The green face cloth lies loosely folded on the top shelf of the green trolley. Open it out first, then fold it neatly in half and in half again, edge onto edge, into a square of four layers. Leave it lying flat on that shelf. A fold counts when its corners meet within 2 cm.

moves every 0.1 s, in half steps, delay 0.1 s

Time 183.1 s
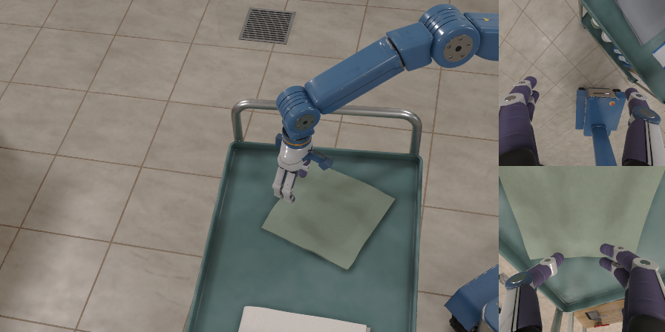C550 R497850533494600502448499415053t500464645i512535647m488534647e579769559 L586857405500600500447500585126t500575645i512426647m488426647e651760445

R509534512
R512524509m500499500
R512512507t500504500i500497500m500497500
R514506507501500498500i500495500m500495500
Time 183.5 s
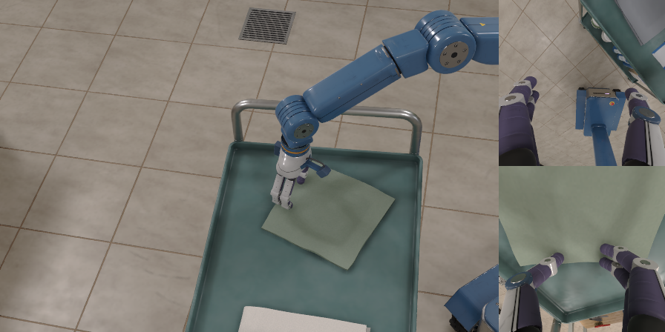C550 R496857533493600502448499415053t500464645i512535647m488534647e577773559 L586857405500600500447500585126t500575645i512426647m488426647e651760445

R514502507t500502500i500498500m500498500
Rt500507499i500494499m500494499
Rt500512497i500491498m500491498
Rt500514497i500489498m500489498
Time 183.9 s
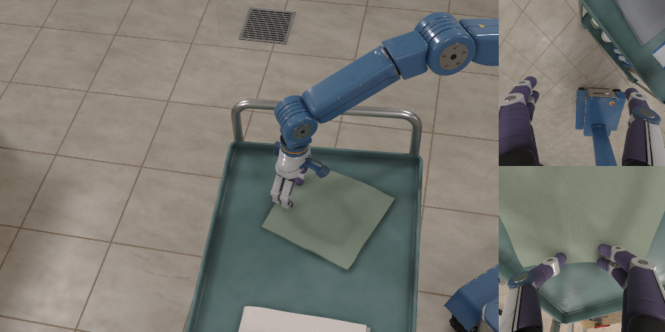C550 R496857533494600502448499415042t500470645i512530646m488529646e577774559 L586857405500600500447500585126t500575645i512426647m488426647e651760445

Rt500511497i500490498m500490498
Rt500508499i500492499m500492499
R516502508500502500500t500493503i500503502m500504502
hold
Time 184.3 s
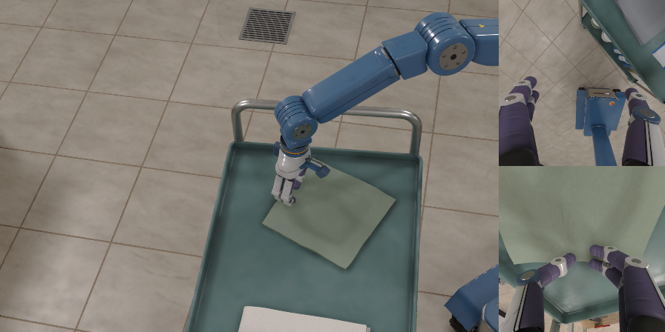C550 R496857533494600502448499415018t500483642i512519644m488518644e577774559 L586857405500600500447500585126t500575645i512426647m488426647e651760445

Rt500492503
Ri500503501
hold
Ri500503501
R514500507
R514494507
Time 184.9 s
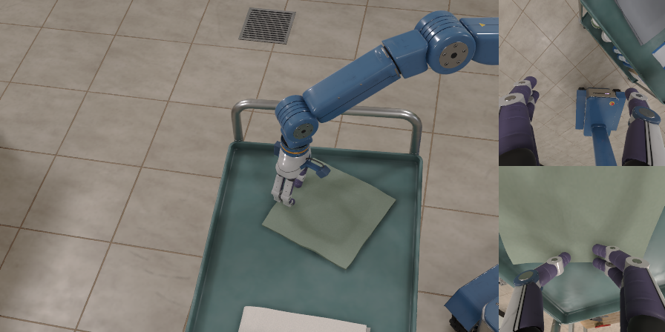C550 R496857533494600502447498415032t500475646i512524646m488524647e577773559 L586857405500600500447500585126t500575645i512426647m488426647e651760445

R516488508t500497500i500505500m500503500
R516488508501500498500i500503500
R518496509t500496500i500503500m500504500
R517502511499500496500t500496500i500502500m500504500
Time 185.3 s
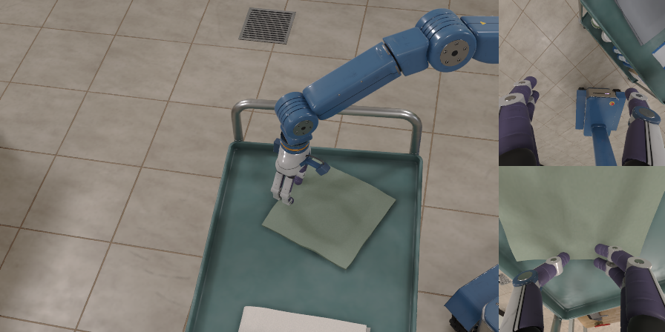C550 R496854533494600502447498415038t500472646i512528647m488526647e577772559 L586857405500600500447500585126t500575645i512426647m488426647e651760445

R517502511t500496500i500503500m500505500
R517502511501500498500t500496500i500504500m500505500
Rt500496500i500504500m500504500
R517502511t500495500i500505500m500505500
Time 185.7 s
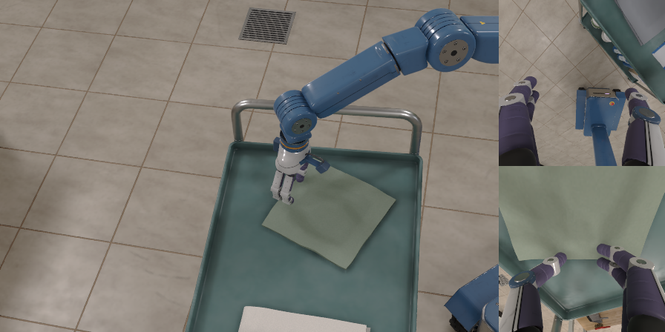C550 R497854534495600501448499415046t500468646i512531647m488531647e577772560 L586857405500600500447500585126t500575645i512426647m488426647e651760445

R517504511501500498500i500504500
Rt500497500i500504500m500503500
R516502510m500502500
R516508508
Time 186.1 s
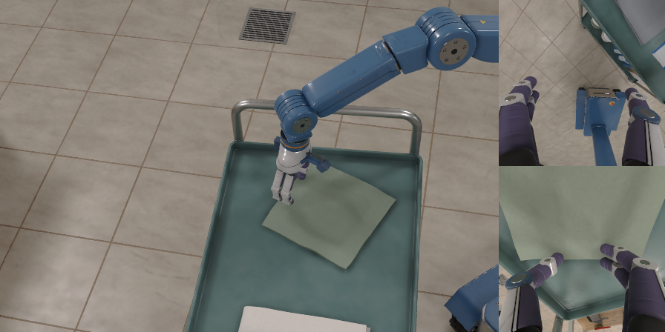C550 R497854535495600501448499415055t500463646i512535647m488536647e577772560 L586857405500600500447500585126t500575645i512426647m488426647e651760445

R514514507
R514516507499500497500
R512516507497500497500
hold
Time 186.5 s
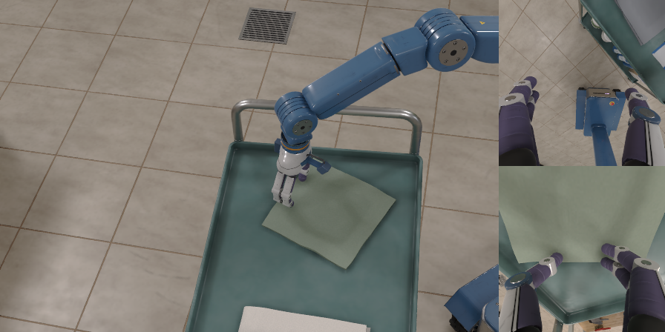C550 R497856535496600501448499414057t500463646i512537647m488537647e577773560 L586857405500600500447500585126t500575645i512426647m488426647e651760445

R514504507i500499500
Rt500507499i500495499m500495499
Rt500514497i500490498m500490498
Rt500521495i500484497m500484497
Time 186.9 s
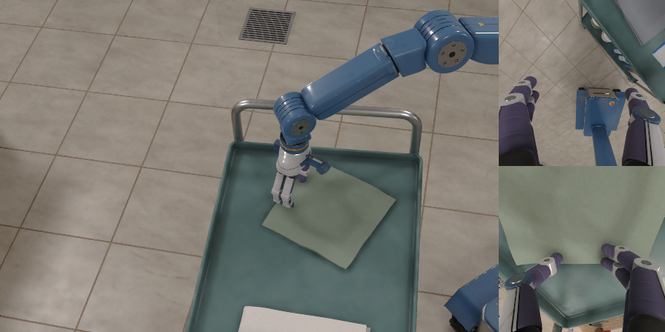C550 R497857535497600500448498414055t500463645i512536646m488536647e577774561 L586857405500600500447500585126t500575645i512426647m488426647e651760445

R514504507500502500500t500521494i500483497m500483497
Ri500486498m500486498
Rt500507499m500492499
Rt500499502i500498501m500499501
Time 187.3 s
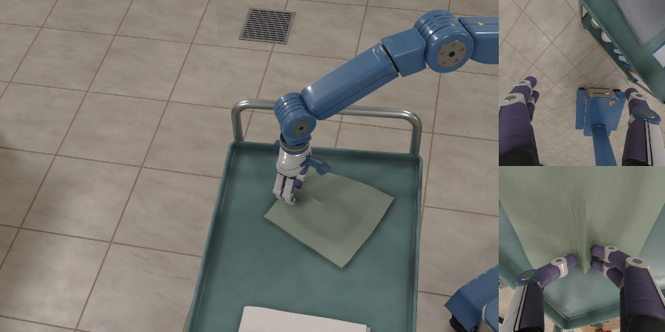C550 R497857535497600500448498415014t500487639i512518643m488517643e577774561 L586857405500600500447500585126t500575645i512426647m488426647e651760445

R514500507499500497500t500492504i500505502m500505502
Rt500488505i500508503m500509503
R514502507t500489504i500508502
Ri500506502
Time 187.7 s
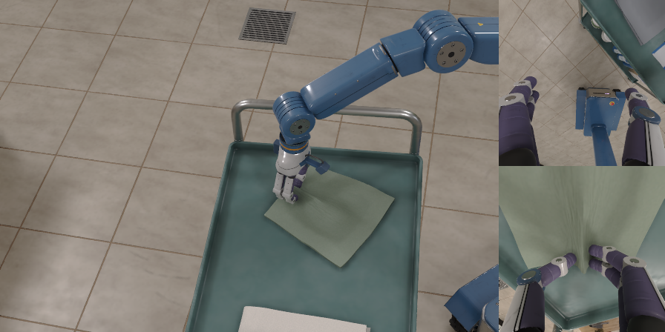C550 R497857535497600499448498415021t500481643i512519645m488519645e576774561 L586857405500600500447500585126t500575645i512426647m488426647e651760445

Rt500496502
Rt500497501i500503501
Rt500497501
hold
R514496507i500502501
R514486507
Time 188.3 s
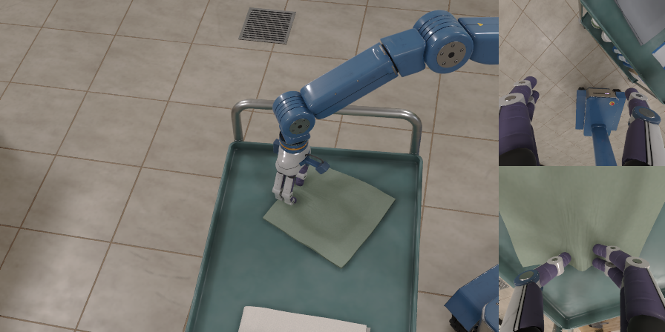C550 R497857535497600499448498415032t500475646i512524647m488524646e576774561 L586857405500600500447500585126t500575645i512426647m488426647e651760445

R514480507i500501500
R516476508500500500500m500502500
R518484509500494500500t500500499
R518494509500488500500
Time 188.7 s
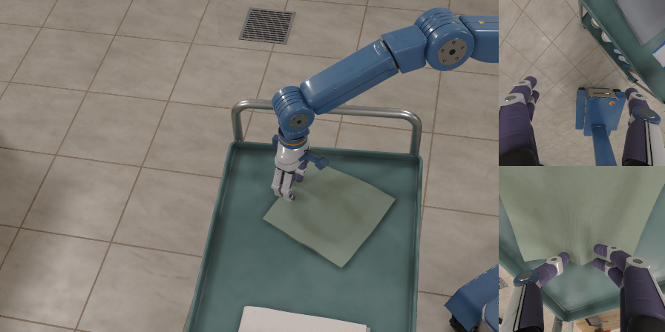C550 R497853535497600499448497415035t500473646i512526647m488524646e577772561 L586857405500600500447500585126t500575645i512426647m488426647e651760445

R514500507500480500500
R512500507500474500500
R512500507500468500500
R512498509500466500500
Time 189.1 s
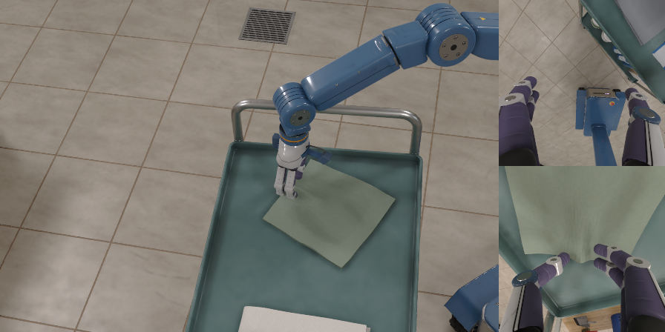C550 R497852535497600498461497408035t500473645i512526647m488525646e577771562 L586857405500600500447500585126t500575645i512426647m488426647e651760445

R514498509500464500500
R514500507500464500500
R512500507500464500500
R512500509500464500500
